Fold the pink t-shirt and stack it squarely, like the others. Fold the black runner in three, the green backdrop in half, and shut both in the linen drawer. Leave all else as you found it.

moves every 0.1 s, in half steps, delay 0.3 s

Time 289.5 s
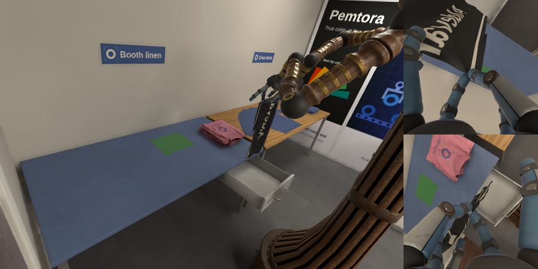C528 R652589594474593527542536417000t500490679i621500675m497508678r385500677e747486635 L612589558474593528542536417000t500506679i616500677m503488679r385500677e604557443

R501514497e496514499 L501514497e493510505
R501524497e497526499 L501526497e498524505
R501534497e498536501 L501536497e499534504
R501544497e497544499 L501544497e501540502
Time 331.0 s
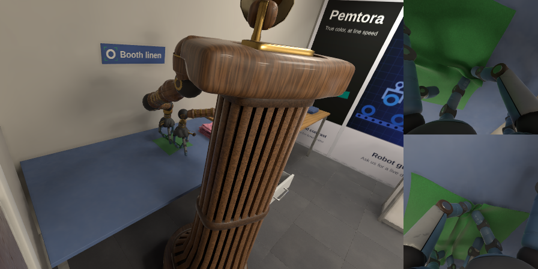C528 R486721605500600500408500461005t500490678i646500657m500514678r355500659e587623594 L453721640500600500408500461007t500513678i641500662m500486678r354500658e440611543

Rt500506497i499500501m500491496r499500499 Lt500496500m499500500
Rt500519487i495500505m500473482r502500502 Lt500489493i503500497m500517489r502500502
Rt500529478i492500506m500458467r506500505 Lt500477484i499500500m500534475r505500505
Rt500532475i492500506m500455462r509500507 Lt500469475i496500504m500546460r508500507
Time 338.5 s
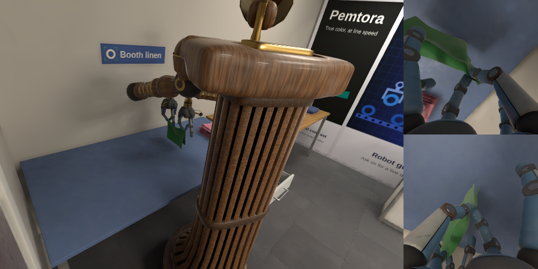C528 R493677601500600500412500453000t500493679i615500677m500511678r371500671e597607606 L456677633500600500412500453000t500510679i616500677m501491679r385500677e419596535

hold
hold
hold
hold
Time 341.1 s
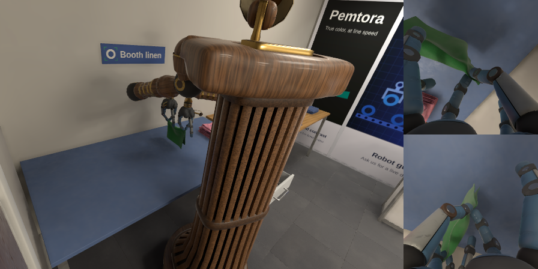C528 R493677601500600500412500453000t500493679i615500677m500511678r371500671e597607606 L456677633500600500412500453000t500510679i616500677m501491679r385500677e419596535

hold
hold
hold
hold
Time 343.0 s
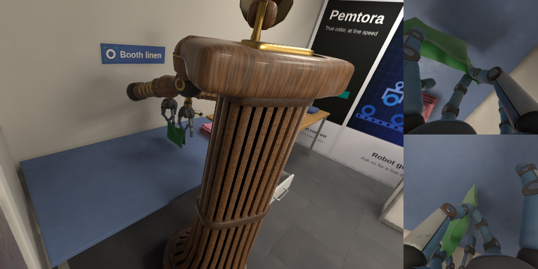C528 R493677601500600500412500453000t500493679i615500677m500511678r371500671e597607606 L456677633500600500412500453000t500510679i616500677m501491679r385500677e419596535

hold
hold
hold
hold
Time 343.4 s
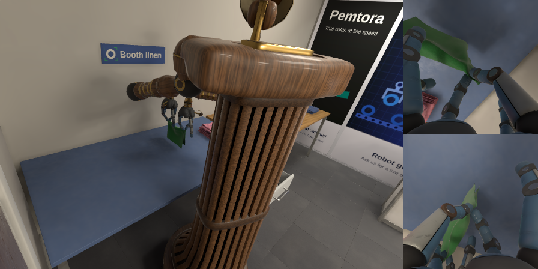C528 R493677601500600500412500453000t500493679i615500677m500511678r371500671e597607606 L456677633500600500412500453000t500510679i616500677m501491679r385500677e419596535

hold
hold
hold
hold
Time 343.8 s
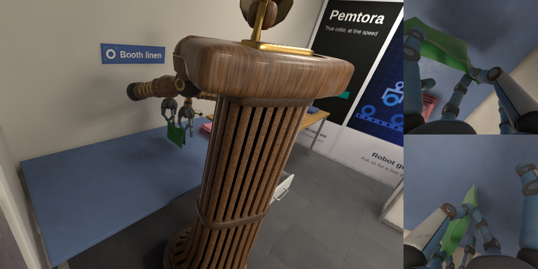C528 R493677601500600500412500453000t500493679i615500677m500511678r371500671e597607606 L456677633500600500412500453000t500510679i616500677m501491679r385500677e419596535

hold
hold
hold
hold
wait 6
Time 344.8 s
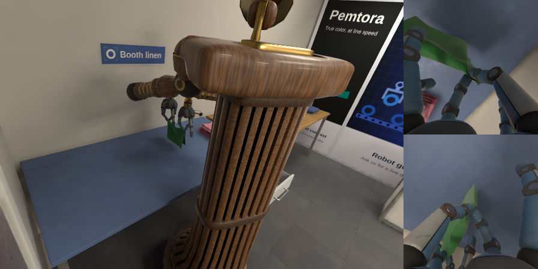C528 R493677601500600500412500453000t500493679i615500677m500511678r371500671e597607606 L456677633500600500412500453000t500510679i616500677m501491679r385500677e419596535

hold
hold
hold
hold
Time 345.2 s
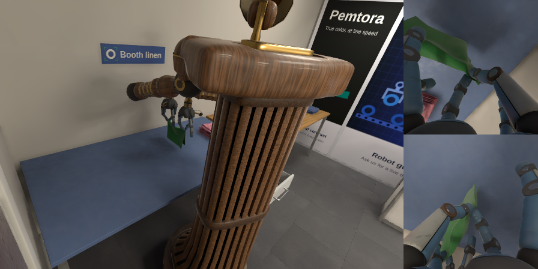C528 R493677601500600500412500453000t500493679i615500677m500511678r371500671e597607606 L456677633500600500412500453000t500510679i616500677m501491679r385500677e419596535

hold
hold
hold
hold
hold
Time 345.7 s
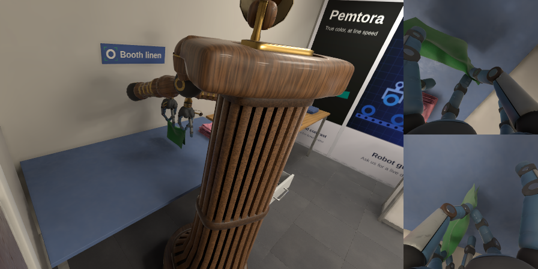C528 R493677601500600500412500453000t500493679i615500677m500511678r371500671e597607606 L456677633500600500412500453000t500510679i616500677m501491679r385500677e419596535

hold
hold
hold
hold
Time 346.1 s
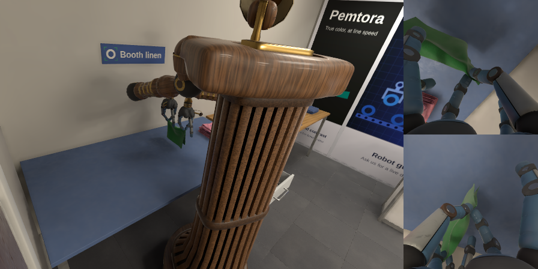C528 R493677601500600500412500453000t500493679i615500677m500511678r371500671e597607606 L456677633500600500412500453000t500510679i616500677m501491679r385500677e419596535

hold
hold
hold
hold
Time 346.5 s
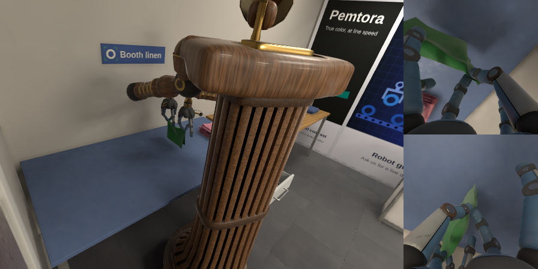C528 R493677601500600500412500453000t500493679i615500677m500511678r371500671e597607606 L456677633500600500412500453000t500510679i616500677m501491679r385500677e419596535

hold
hold
hold
hold
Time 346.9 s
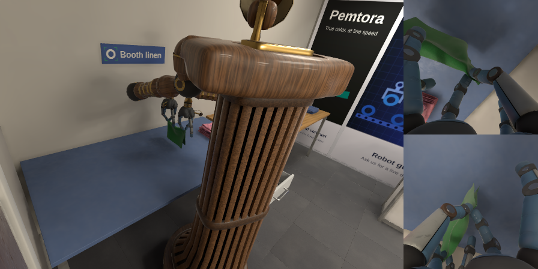C528 R493677601500600500412500453000t500493679i615500677m500511678r371500671e597607606 L456677633500600500412500453000t500510679i616500677m501491679r385500677e419596535

hold
hold
hold
hold
hold
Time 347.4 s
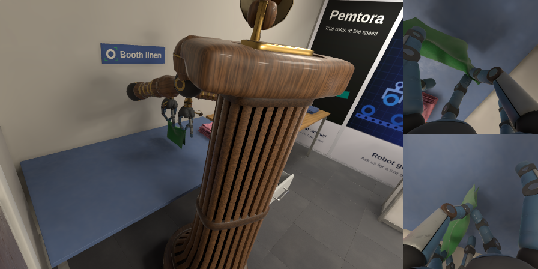C528 R493677601500600500412500453000t500493679i615500677m500511678r371500671e597607606 L456677633500600500412500453000t500510679i616500677m501491679r385500677e419596535

hold
hold
hold
hold
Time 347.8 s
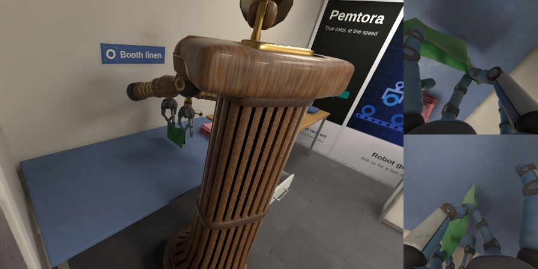C528 R493677601500600500412500453000t500493679i615500677m500511678r371500671e597607606 L456677633500600500412500453000t500510679i616500677m501491679r385500677e419596535

hold
hold
hold
hold
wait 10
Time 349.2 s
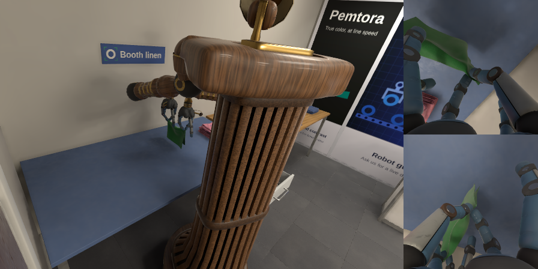C528 R493677601500600500412500453000t500493679i615500677m500511678r371500671e597607606 L456677633500600500412500453000t500510679i616500677m501491679r385500677e419596535

hold
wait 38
R506494494500502500500 L507494495500502500500
R512490487500504500500 L514488493
R519484481500506500500 L524482489500504500500e503490509
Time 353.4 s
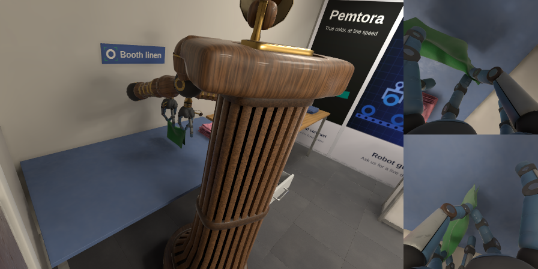C528 R493677601500600500412500453000t500493679i615500677m500511678r371500671e597607606 L456677633500600500412500453000t500510679i616500677m501491679r385500677e419596535

R524482477500508500500 L533480486500508500500e504490511
R526478472500508500500 L539476484500508500500e507494513
R529476468500510500500 L545474482500508500500e506494511
R529474468499512498500 L545474484500510500500
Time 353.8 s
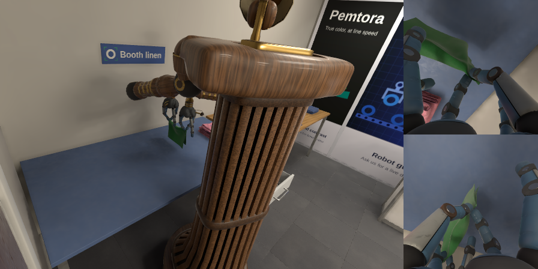C528 R495675599500600500410500456000t500493679i615500677m500511678r371500671e599608606 L460675632500600500411500455000t500510679i616500677m501491679r385500677e419595535

R529476468497512499500 L545476484498510501500
R529478468498510501500e519500500 L545478482498510501500
R529480468500510500500e519482510 L546478481500510500500
R530480470499512498500e514470516 L547478483500510500500
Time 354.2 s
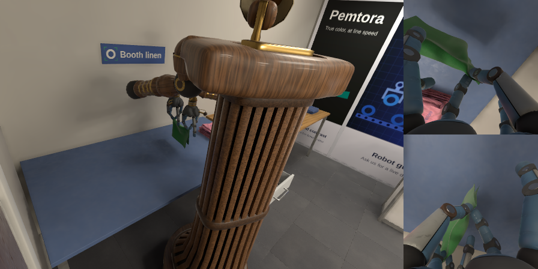C528 R502669591500600500406500465000t500493679i615500677m500511678r371500671e605610605 L470669628500600500407500462000t500510679i616500677m500491679r385500677e419593537

R528480471499512498500e514480510 L547480483499510498500
R528480471499512498500e517492505 L547482483499510498500
R528482471500512500500e516484509 L547482483500510500500
R530482472500512500500e518470515 L549482482500510500500
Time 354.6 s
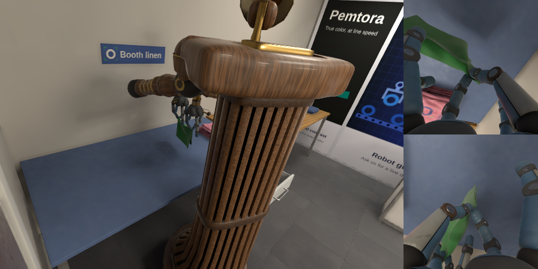C528 R507665586500600501404500472000t500493679i615500677m501511678r371500671e608607607 L479665625500600500405500469000t500510679i616500677m500491679r385500677e420592538

R530484472497512499500e516478509 L549482482500510500500
R528484471497512499500e515494501 L547484483498510501500m500544461
R528484473499512498500e513484506 L549484482497510499500
R528486473500512500500e513468512 L549484482499510498500
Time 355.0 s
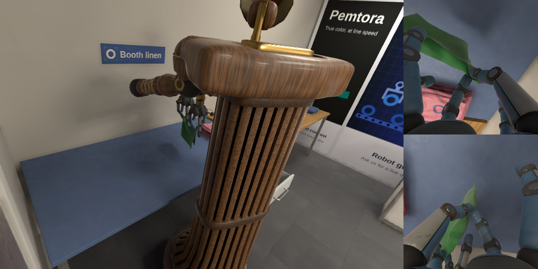C528 R513662580500600501402500481000t500493679i615500677m501511678r371500671e612602609 L489662621500600501403500476000t500510679i616500677m500491679r385500677e422591540

R528486471498512501500e516476509 L547486483500510500500
R526486472497512499500 L548486481500510500500
R527488473499512498500 L548486481500510500500
R527488473500512500500e514484503 L548488481500510500500
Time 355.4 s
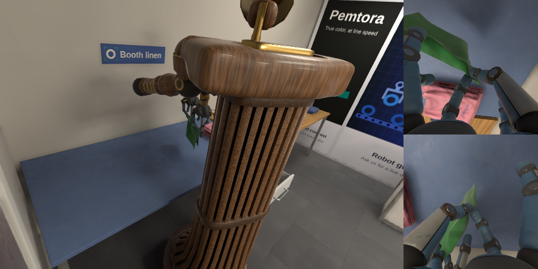C528 R520658573499600501400500492000t500493679i615500677m501511678r371500671e617597611 L501658618500600500401500485000t500510679i616500677m500491679r385500677e426590545

R528488471500512500500e513464512 L546488479500510500500
R528488471499512498500e512474509 L546488479499510498500
R525490474497512499500e513494500 L548490479499510498500
R522492477500510500500 L542492481500510500500
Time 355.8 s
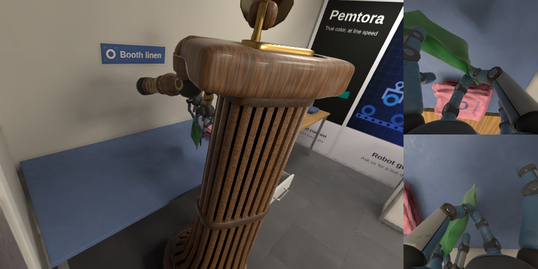C528 R525656568499600501400499500000t500493679i615500677m501511678r371500671e619596611 L510656614500600500400500491000t500510679i616500677m500491679r385500677e429590548

R520492480500508500500 L536492483500508500500
R515492484499506498500 L529492485500506500500
R509496488499504498500 L519496489500504500500
R504498492 L509498495
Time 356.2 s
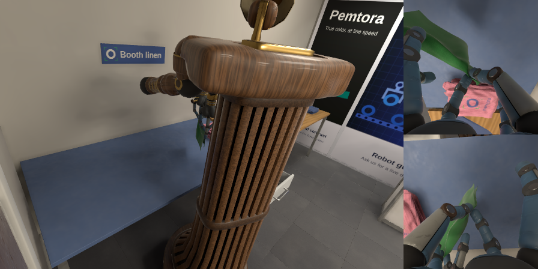C528 R531654563500600501400500508000t500493679i615500677m501511678r371500671e621593611 L520654611500600500400500499000t500510679i616500677m500491679r385500677e434589551

R501498496500502500500
hold
hold
hold
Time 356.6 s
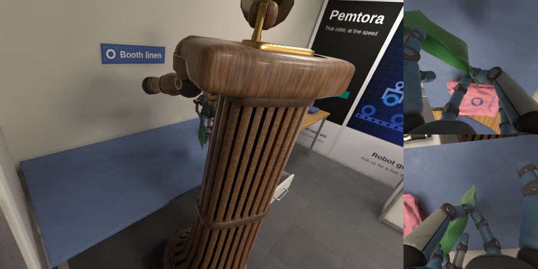C528 R533653562500600500401500511000t500493679i615500677m501511678r371500671e622594611 L523653609500600500400500501000t500510679i616500677m500491679r385500677e436589553

hold
R499500496 L499498496
R496500495
hold
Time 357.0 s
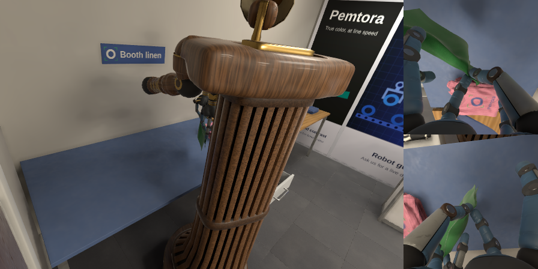C528 R533653562500600500401500512000t500493679i615500677m501511678r371500671e623594611 L523653609500600500400500501000t500510679i616500677m500491679r385500677e436589553

L499498496
hold
hold
hold
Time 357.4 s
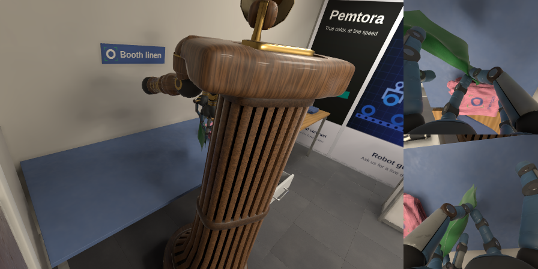C528 R532653561500600500401500512000t500493679i615500677m501511678r371500671e622594611 L523653609500600500400500501000t500510679i616500677m500491679r385500677e436589552

B500500497
B499499490
B498497481
B498496472
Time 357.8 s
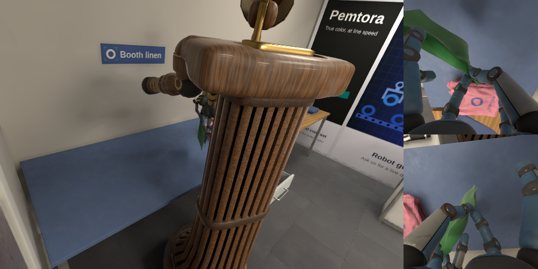C528 R532653561500600500401500512000t500493679i615500677m501511678r371500671e622594611 L523653609500600500400500501000t500510679i616500677m500491679r385500677e436589552

B498495463
B497494454
B495494446
B495493439
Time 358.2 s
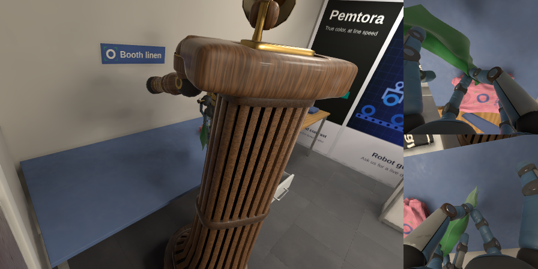C528 R542653563500600500402500520000t500493679i615500677m501511678r371500671e636594605 L537653611500600500400500509000t500510679i616500677m500491679r385500677e445589562

L501498496 B495492433
B494491428
B494491424
B494490421
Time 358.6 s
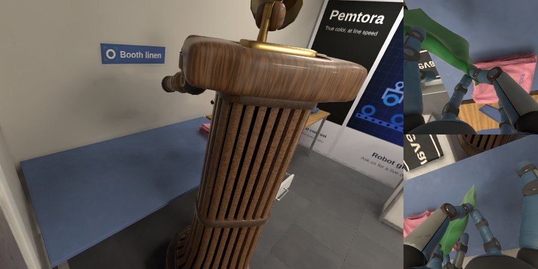C528 R560653564500600500406500535000t500493679i615500677m501511678r371500671e655594593 L563653612500600500403500525000t500510679i616500677m500491679r385500677e461589575

B493490420
B493490420
B494491420
B494491422
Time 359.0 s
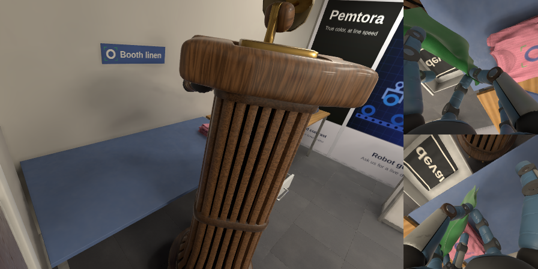C528 R588654559500600500417500556000t500493679i615500677m501511678r371500671e686594567 L601653606500600500412500547000t500510679i616500677m500491679r385500677e493589594

B494491426
B494491430
B495492435
B496493442
